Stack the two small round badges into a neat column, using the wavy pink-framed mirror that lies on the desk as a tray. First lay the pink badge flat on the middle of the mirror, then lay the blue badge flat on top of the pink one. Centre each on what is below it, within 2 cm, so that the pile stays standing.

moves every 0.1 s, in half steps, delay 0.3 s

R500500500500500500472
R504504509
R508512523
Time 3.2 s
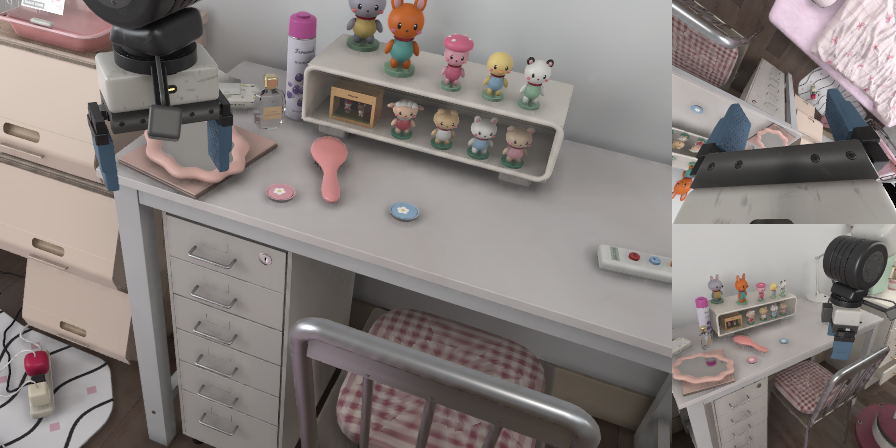C536 R461587388500600500410500457094e580453329

R513526546
R519540571
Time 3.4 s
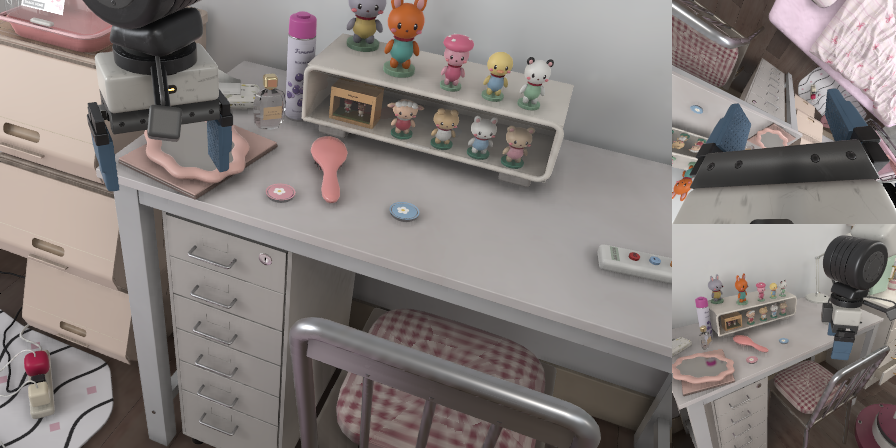C536 R462587389500600500410500457094e580453330

R525550591
R527554597
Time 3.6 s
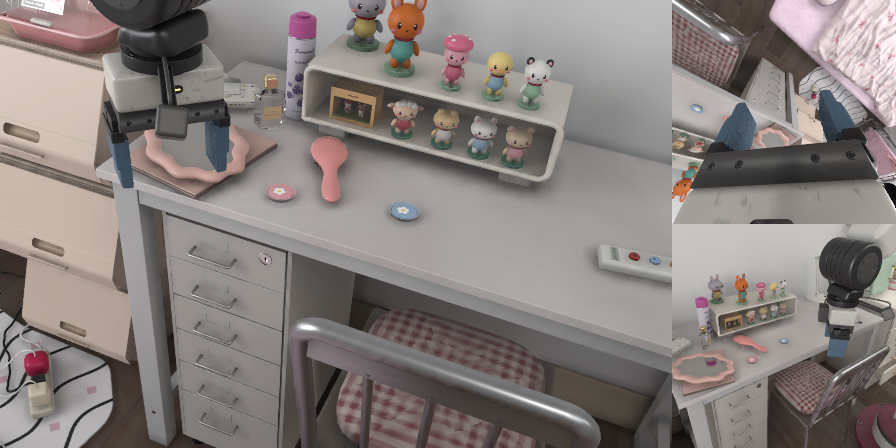C536 R463590393500600500410500457066e579454332

R528554599
R529552598
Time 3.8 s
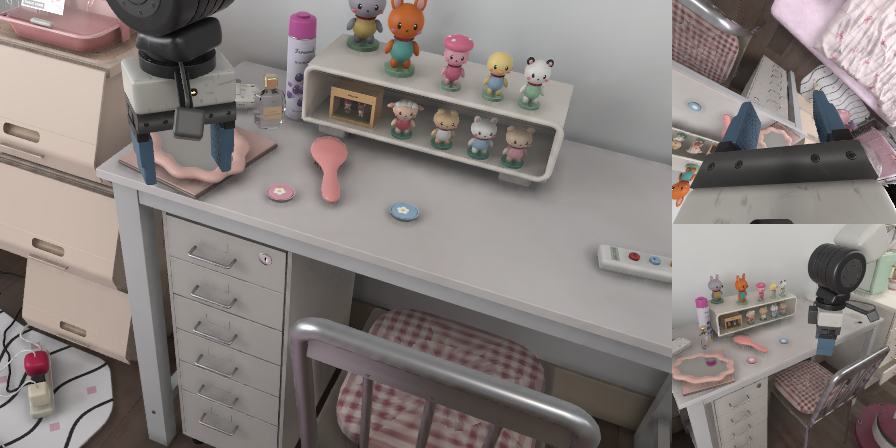C536 R466595402500600500410500457066e576456337

R529554598
R528554599
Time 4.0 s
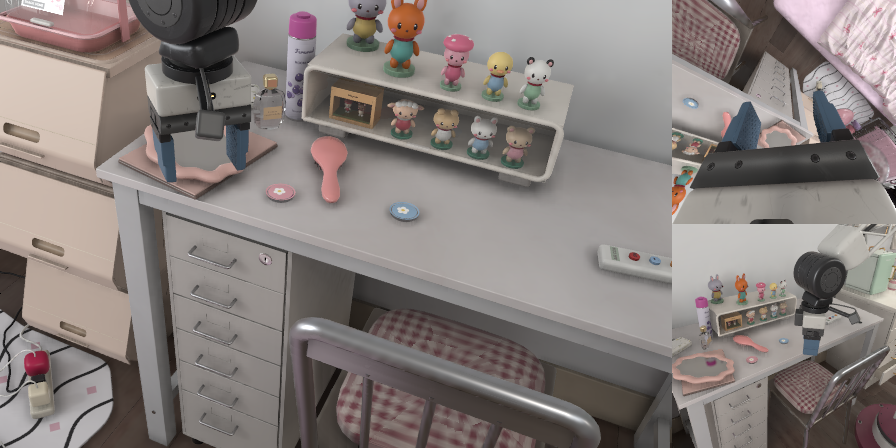C536 R469602415500600500410500457066e574459342

R528556599
R528554599
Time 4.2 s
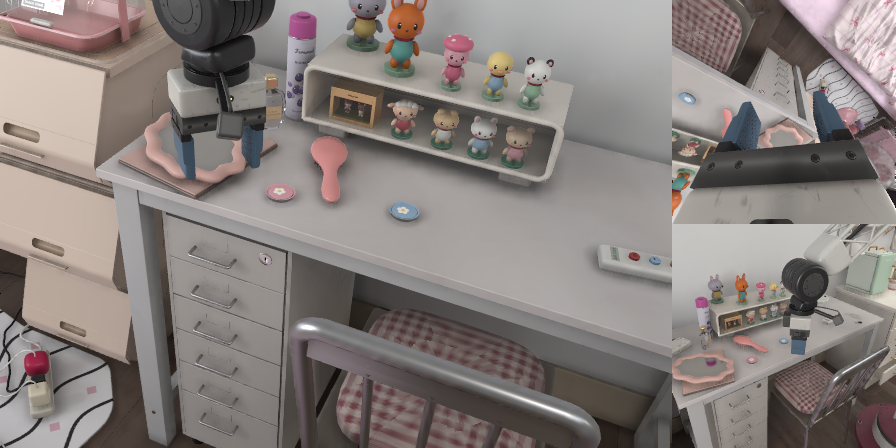C536 R471606423500600500410500457066e572462349

R529554598
R529554598
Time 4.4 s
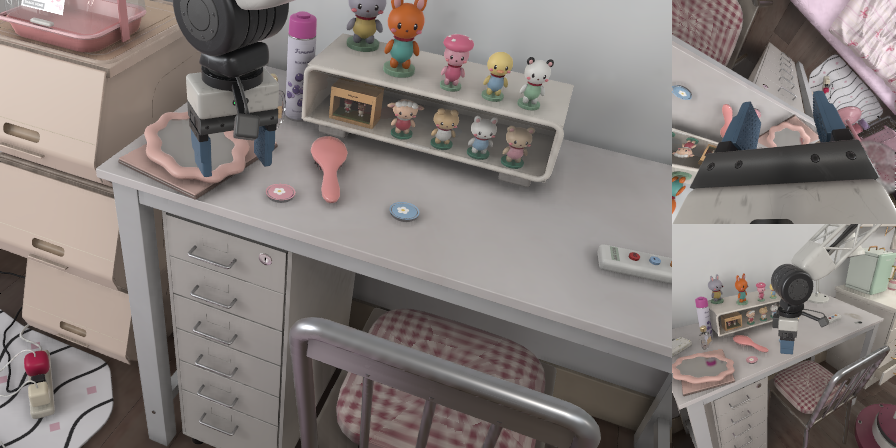C536 R474612433500600500410500457066e569465355

R528552599
R528554599
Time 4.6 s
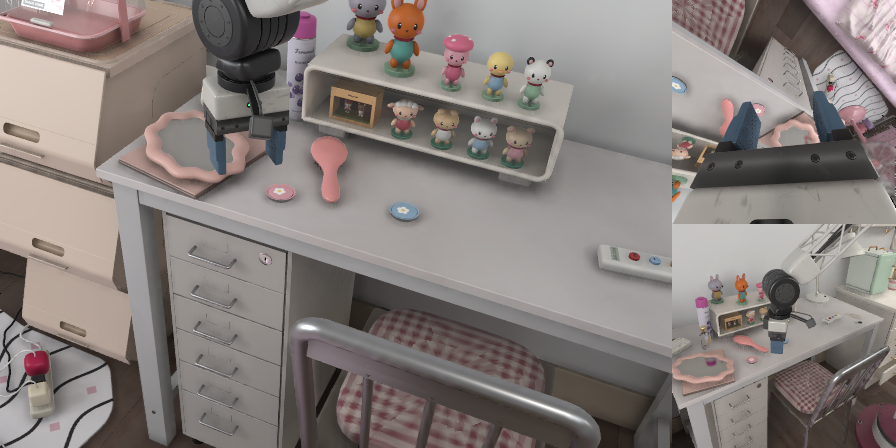C536 R478618444500600499410500457066e568469363

R527558594
R525568586
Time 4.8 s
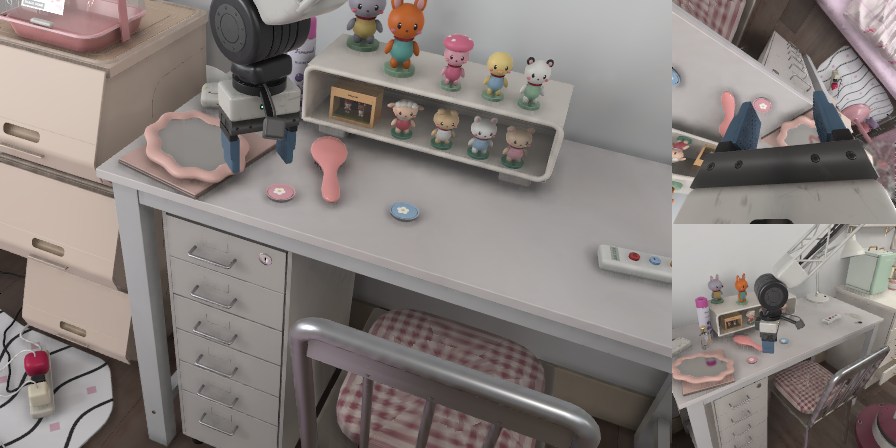C536 R481623454500600499410500457066e566473370

R520574568
R513576546
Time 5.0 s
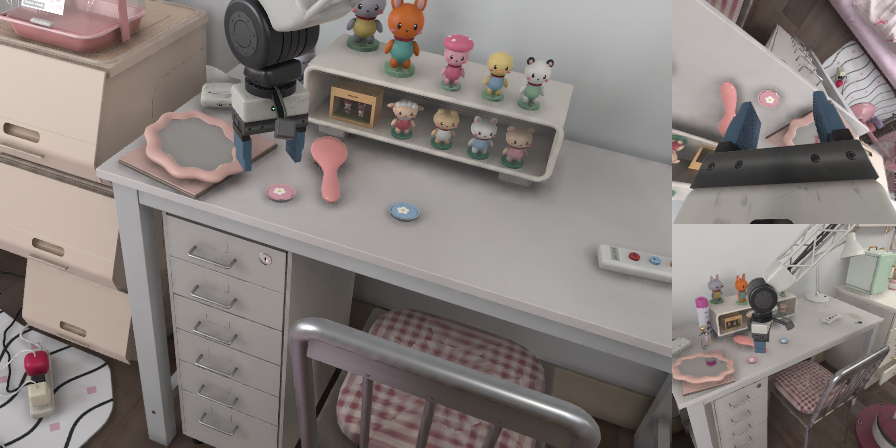C536 R483629464500600499410500457066e565478377

R505564523
R503544508
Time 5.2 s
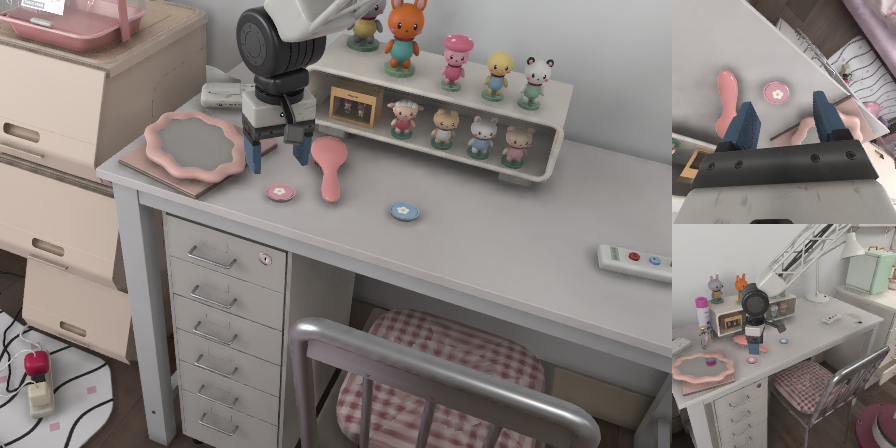C536 R486637472500600499410500457066e563484384

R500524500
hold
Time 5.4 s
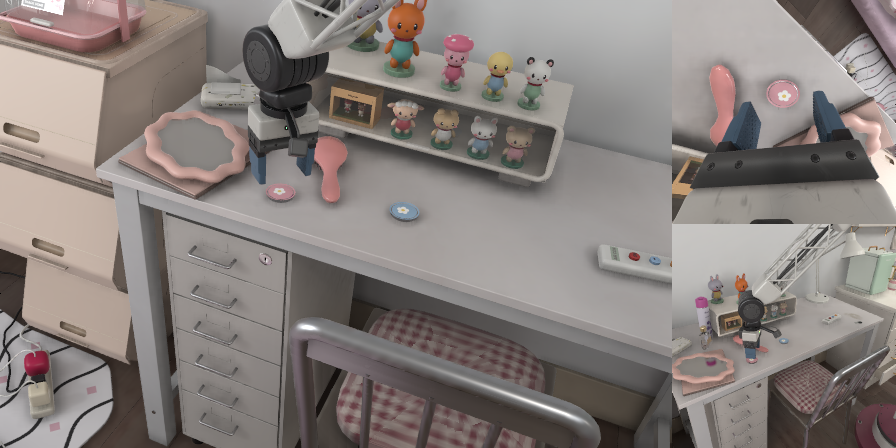C536 R486644475500600500410500457066e561488388

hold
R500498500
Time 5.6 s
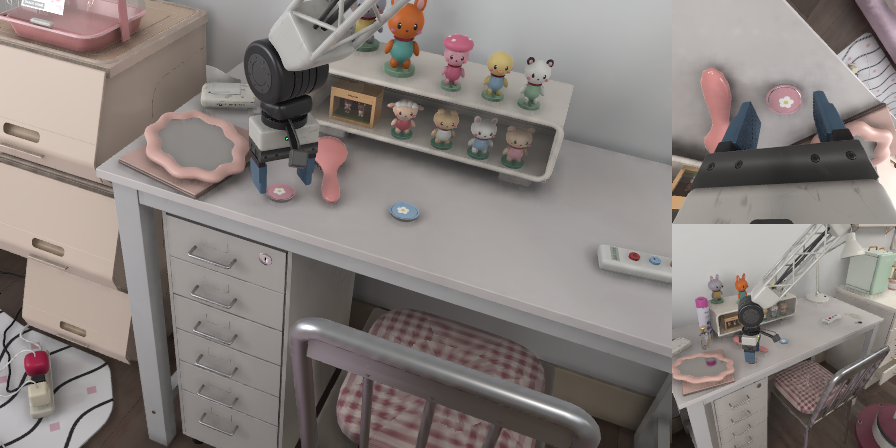C536 R487647475500600500410500457066e560489389

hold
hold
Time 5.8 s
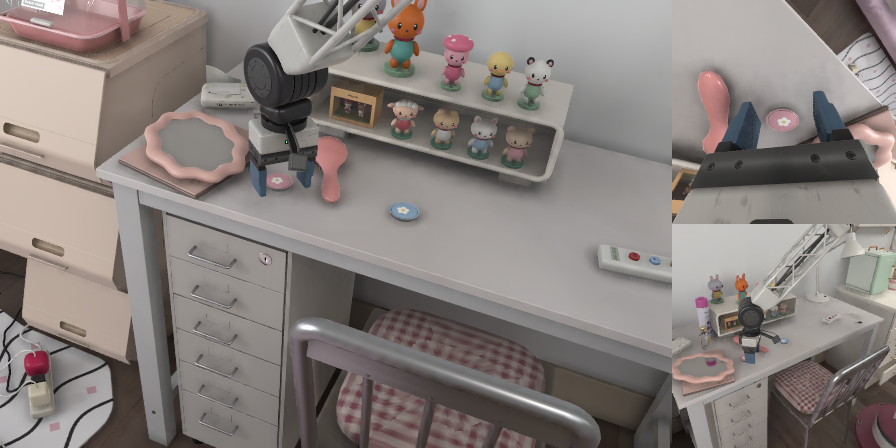C536 R486647475500600500410500457066e560489389

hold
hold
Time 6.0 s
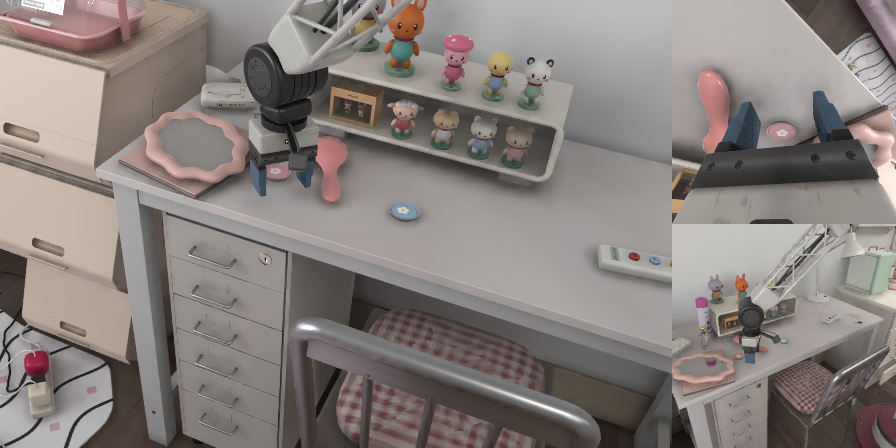C536 R486647475500600500410500457066e560489389

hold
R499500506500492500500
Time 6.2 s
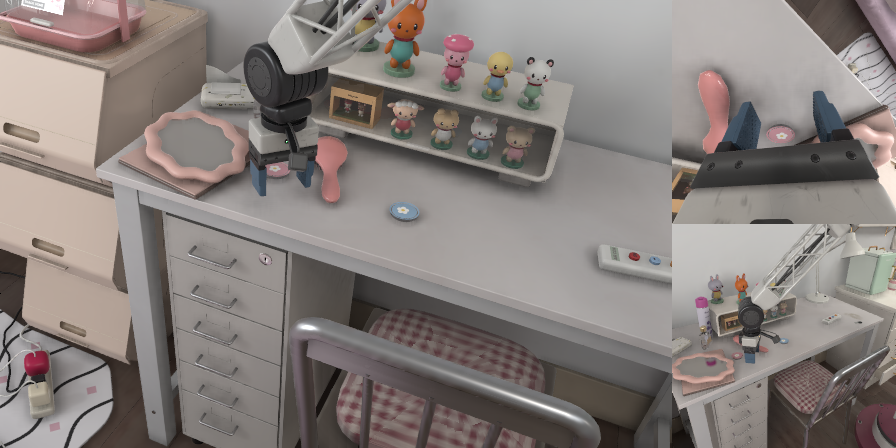C536 R486647475500600500410500457066e560489389

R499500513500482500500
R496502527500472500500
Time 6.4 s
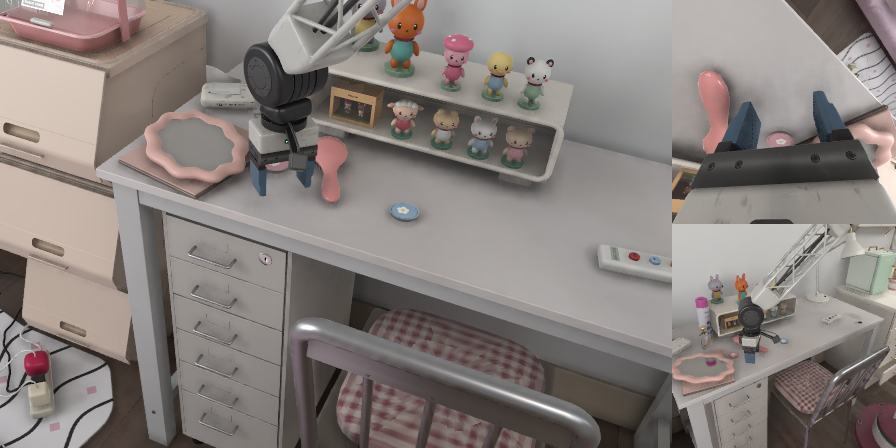C536 R486647475500600500410500457066e560489389

R493502538500466500500
R492502550500464500500
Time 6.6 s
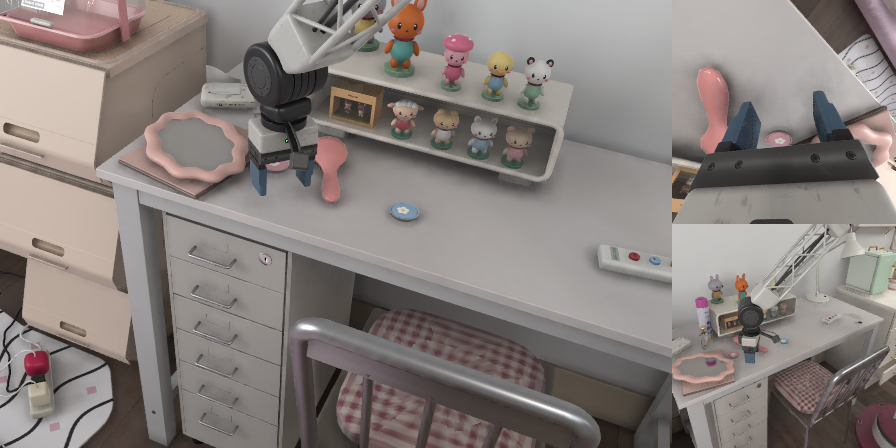C536 R486647476500600500412500452066e560490390

R491500556500464500500
R491500556500462500500
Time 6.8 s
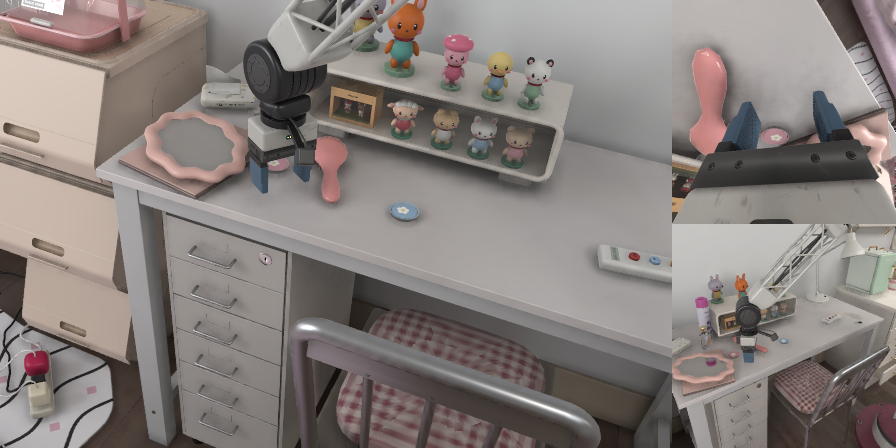C536 R485647482500600500421500439066e559492392

R491502549500462500500
R493500540500464500500
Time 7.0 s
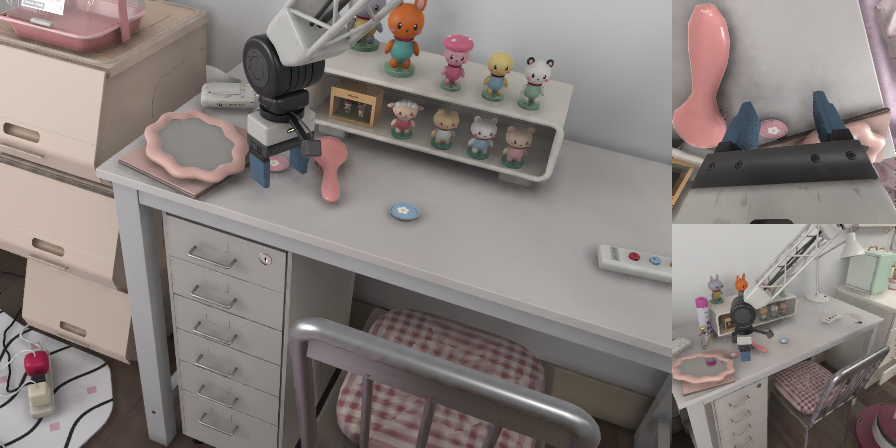C536 R485647486500600500428500431066e559494395

R494500532500466500500
R497500521500470500500
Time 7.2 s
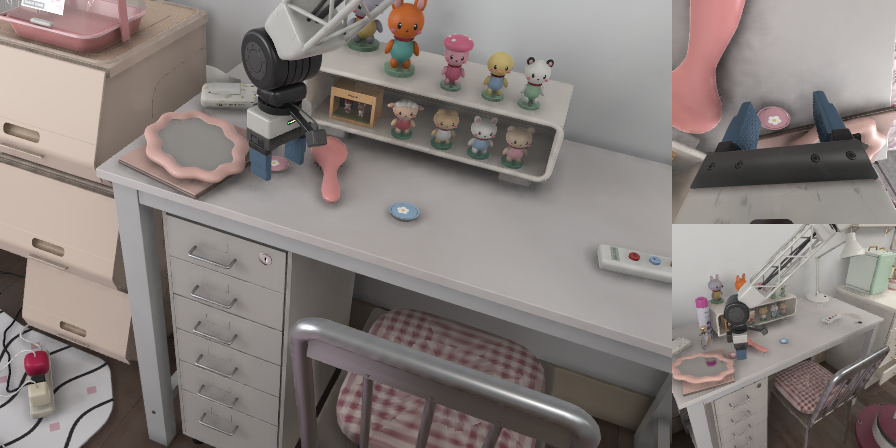C536 R484648491500600500438500421066e558497398

R499500513500476500500
R499500506
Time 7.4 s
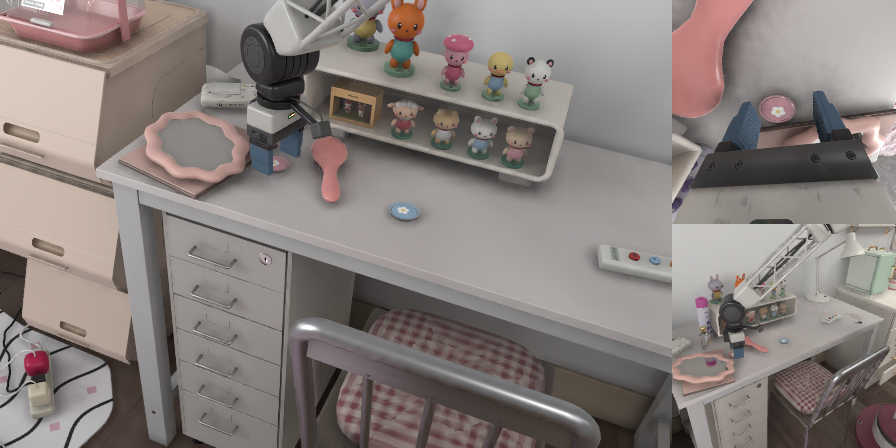C536 R483648496500600499451500413066e558498400

hold
hold
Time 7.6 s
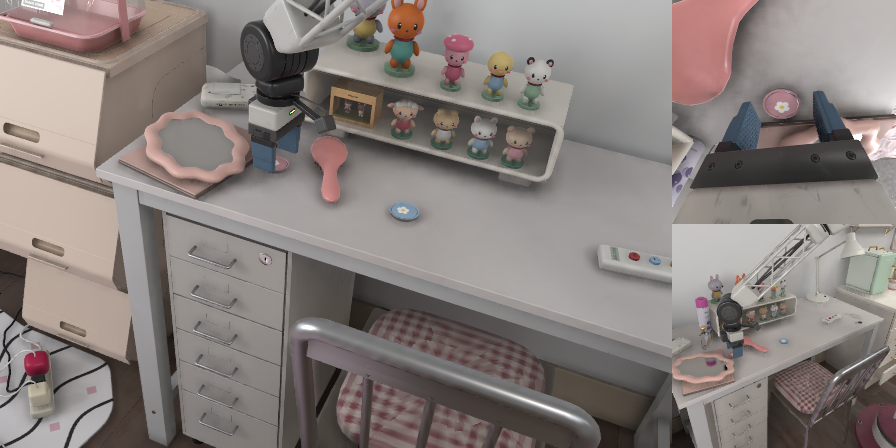C536 R483648497500600499457500410066e558499401

hold
hold
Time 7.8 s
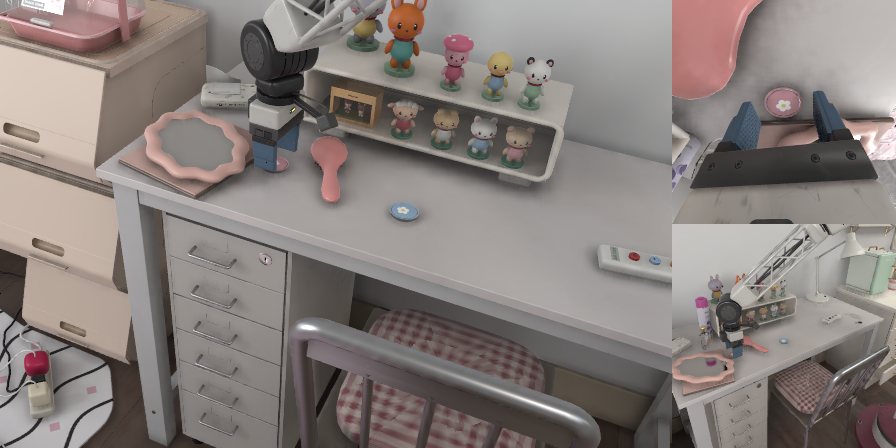C536 R483648497500600499458500409066e558499401

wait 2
R498512501
R498522504
R499522503
R501514502
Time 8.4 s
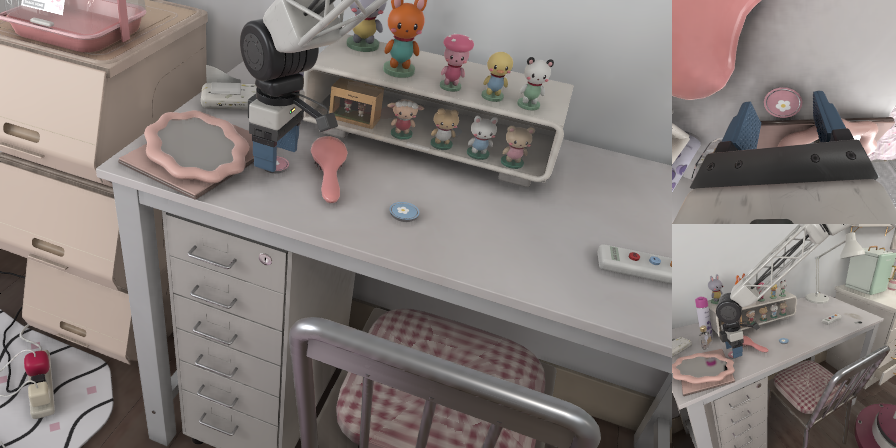C536 R483648497500600500458500409066e557500401

R500508500
hold
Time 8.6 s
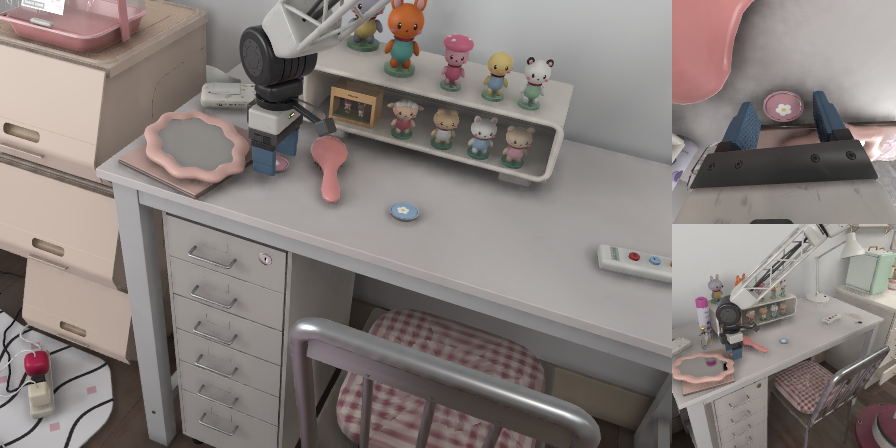C536 R483651497500600499458500409066e557501402

hold
R500498500501498502472
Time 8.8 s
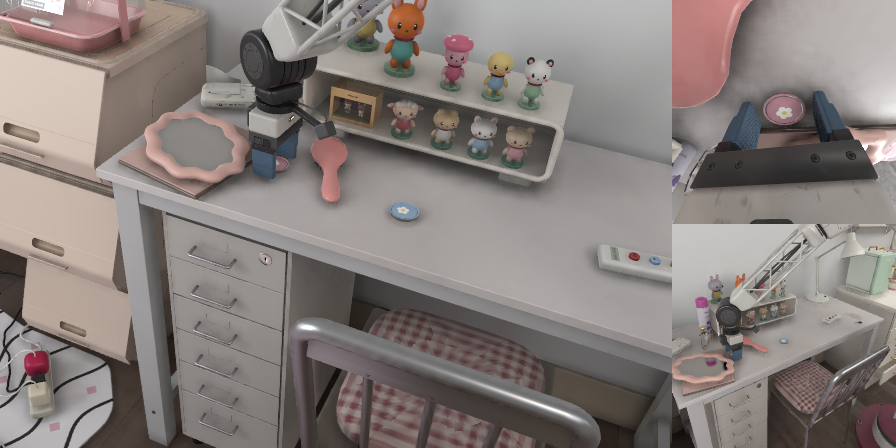C536 R483652497500600499458500409066e556502403

hold
R500500500500500500500
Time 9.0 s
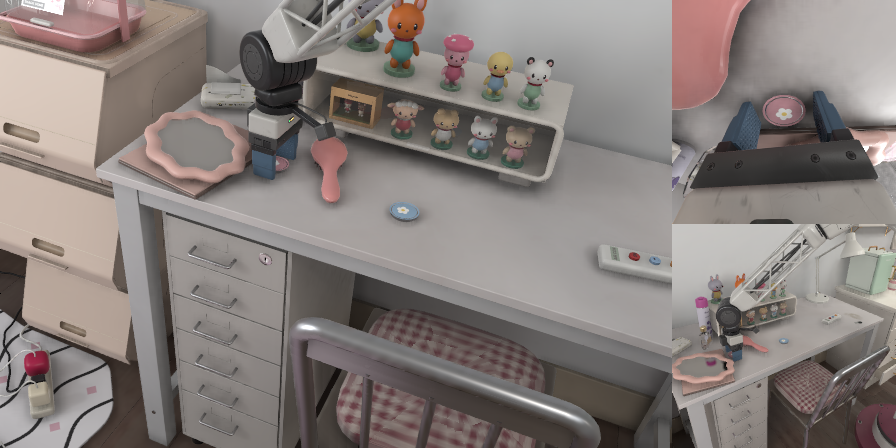C536 R483652497500600499458500409066e556502402

hold
hold
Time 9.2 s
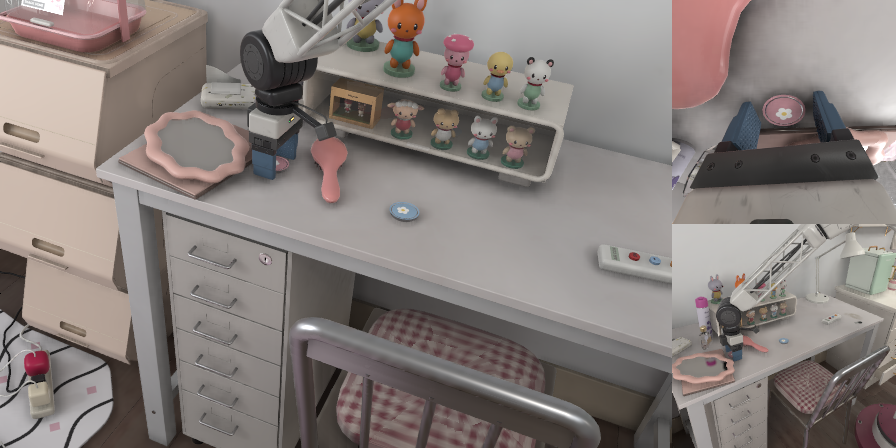C536 R483652497500600500459500409063e557502402

hold
R500492500
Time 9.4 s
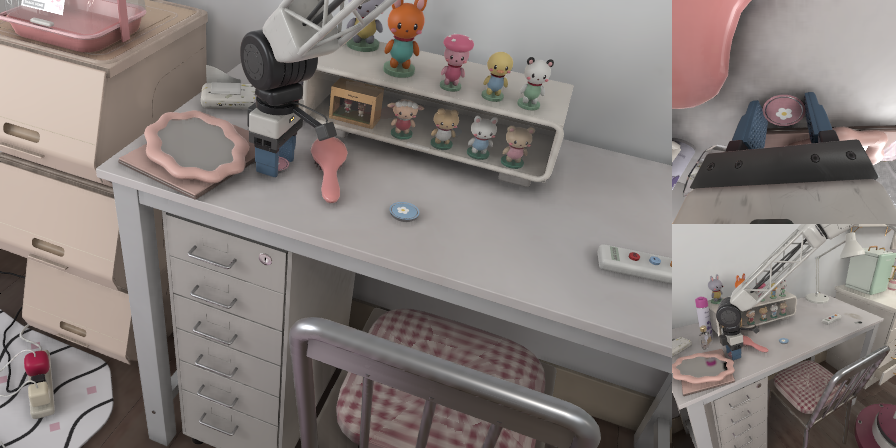C536 R483652497500600500458500409043e556502402

R500476500500500500493
R491452501500500500504
R476428503
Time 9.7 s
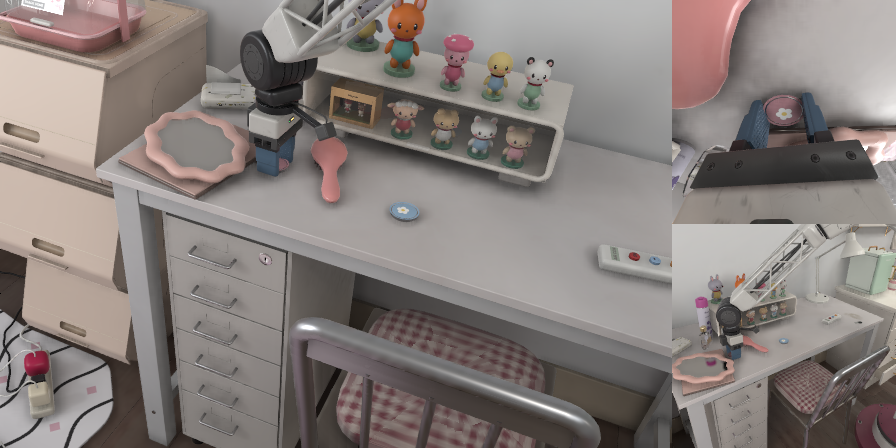C536 R483652497500600500458500409043e557502402

R450430508
R422454515
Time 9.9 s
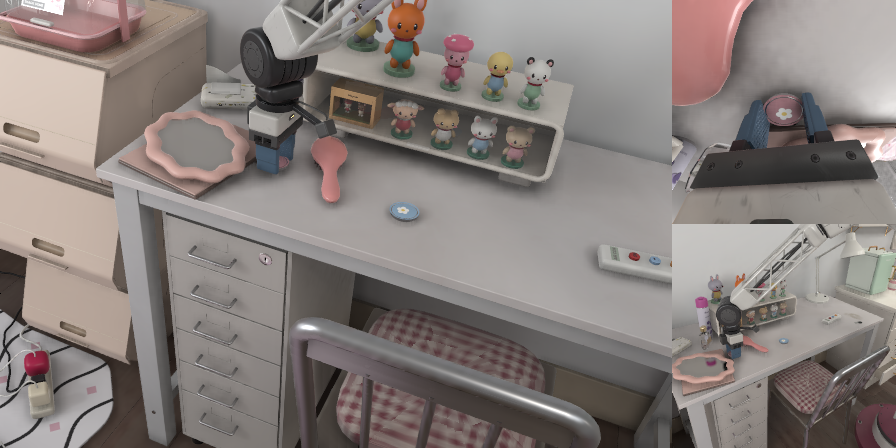C536 R482647497500600500458500409043e557499401

R399482517
R390496518
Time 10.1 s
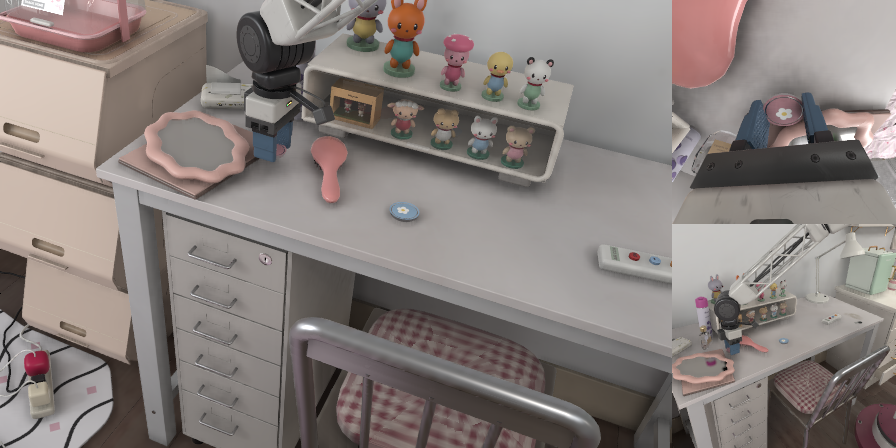C536 R479640498500600500458500409042e557497399

R399504517
R417516515
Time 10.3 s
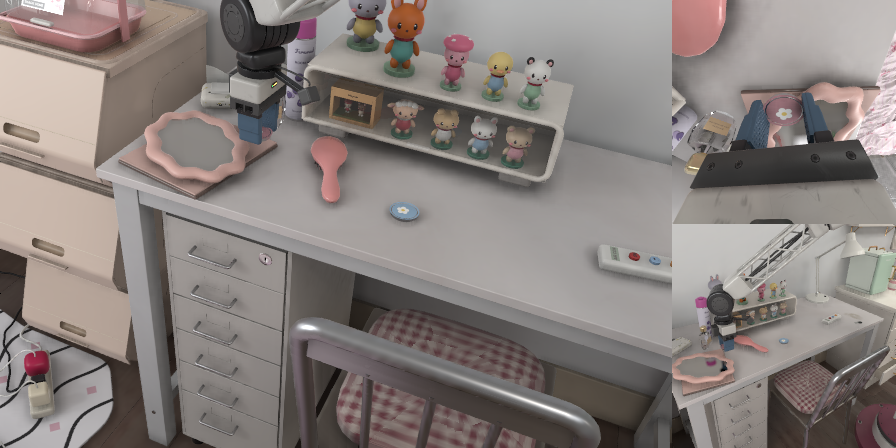C536 R467637500500600499458500409042e552501400

R440522510
R470524505
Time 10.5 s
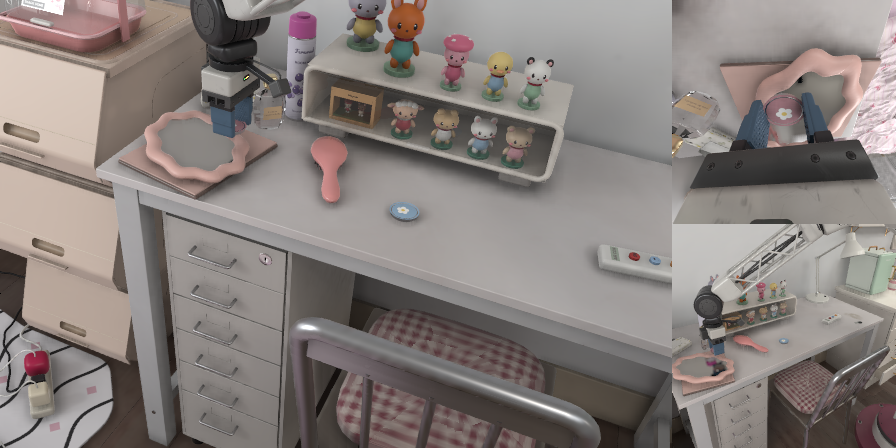C536 R458636501500600499458500409042e546507402

R491520501
hold
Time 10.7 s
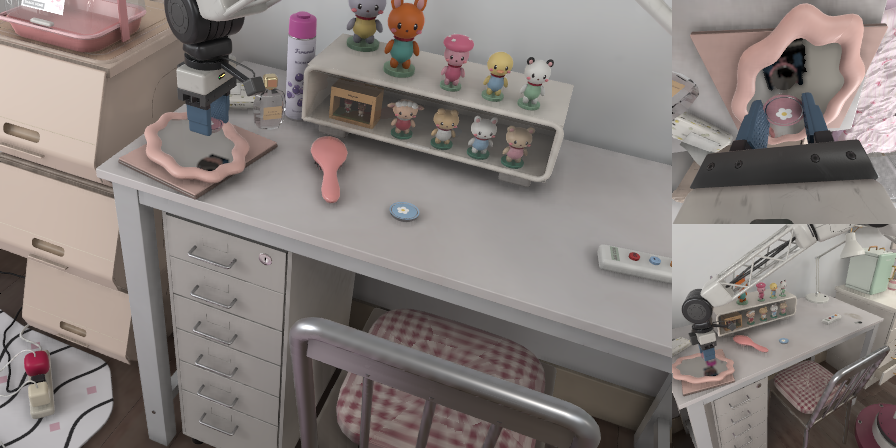C536 R449639503500600499458500409042e541512403

hold
R500500500
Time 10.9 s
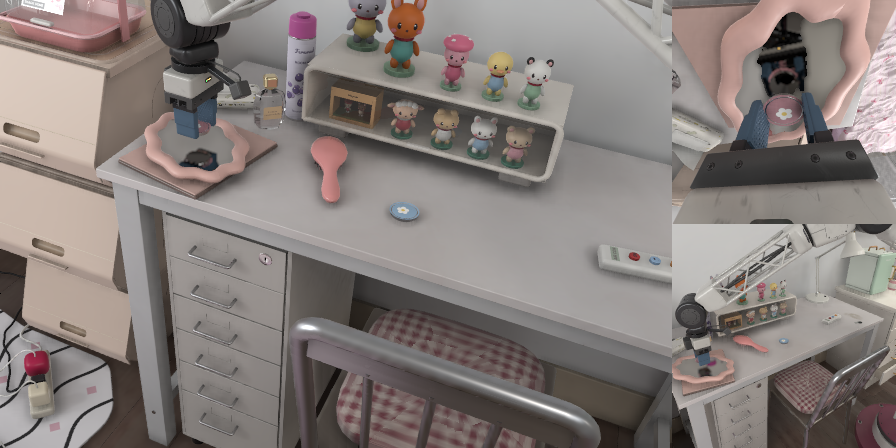C536 R448641503500600500458500409042e540514403

hold
hold
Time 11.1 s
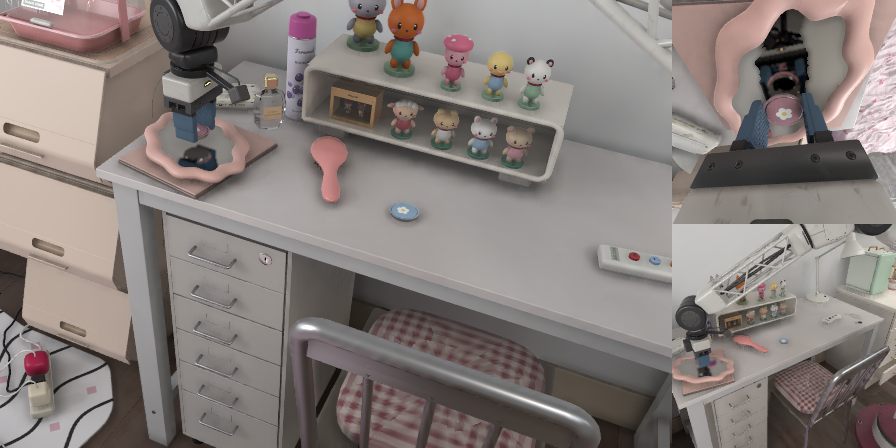C536 R448641503500600500458500409042e540514403

hold
R500508500
R500516500
R500520500
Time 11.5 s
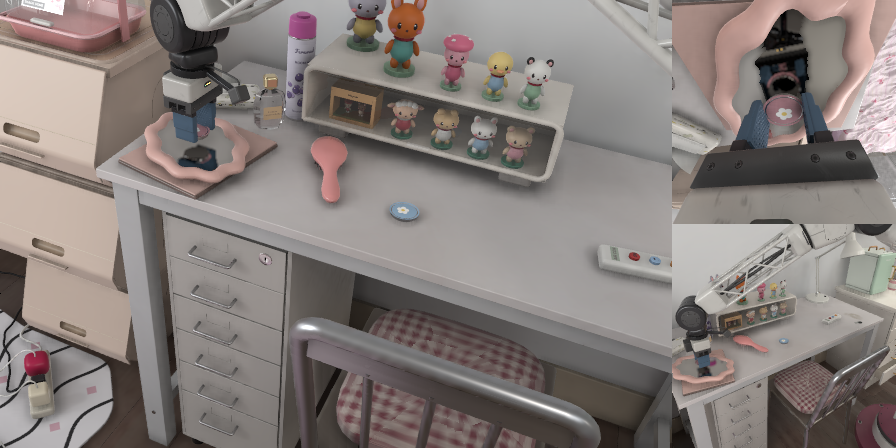C536 R448642503500600500458500409042e540514404

R500512500
R500506500
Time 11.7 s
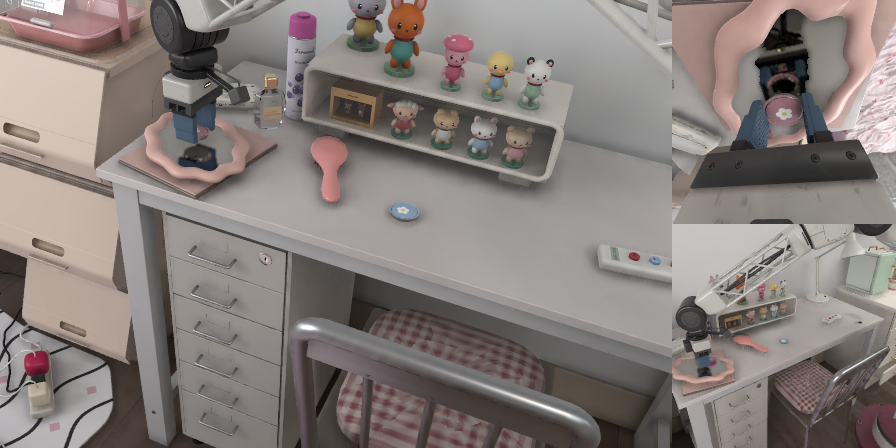C536 R448643503500600500458500409042e540515404

R500502500500500500524
hold
